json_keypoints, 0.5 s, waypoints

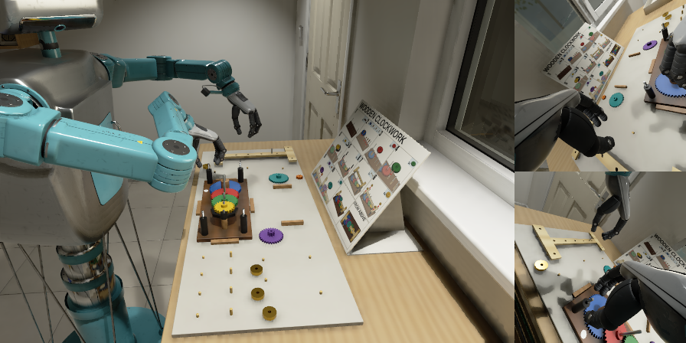R 386 130 101, 4 1 -100, 94 35 4, 39, tips 15 20 124, 24 74 125, 7 74 125. L 508 278 139, 0 0 -100, -85 52 0, 30, tips 15 -25 124, 24 -69 126, 6 -69 125. Base. Camera 480 -863 564, 5 89 -45, 100 -6 -1
{"right": {"points": [381.3, 129.0, 220.9, 358.0, 119.6, 99.9, 413.4, 140.3, 102.0], "thumb": [14.7, 19.9, 124.2], "index": [24.0, 73.8, 125.5], "middle": [6.8, 74.1, 125.5]}, "left": {"points": [507.7, 278.5, 259.0, 486.4, 291.1, 139.0, 529.0, 265.2, 139.1], "thumb": [14.9, -24.5, 124.1], "index": [24.1, -69.3, 125.6], "middle": [6.0, -69.4, 125.0]}, "base": [0.0, 0.0, 0.000]}

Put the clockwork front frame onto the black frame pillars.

{"right": {"points": [410.7, 29.0, 257.9, 387.3, 16.5, 137.2, 441.4, 42.1, 138.8], "thumb": [14.9, 19.5, 124.5], "index": [23.7, 74.0, 125.8], "middle": [6.8, 74.4, 125.5]}, "left": {"points": [525.7, 304.2, 235.8, 509.8, 323.4, 115.7, 540.8, 284.1, 115.8], "thumb": [15.0, -24.2, 124.1], "index": [24.0, -69.4, 125.6], "middle": [6.0, -69.1, 124.9]}, "base": [0.0, 0.1, 0.000]}
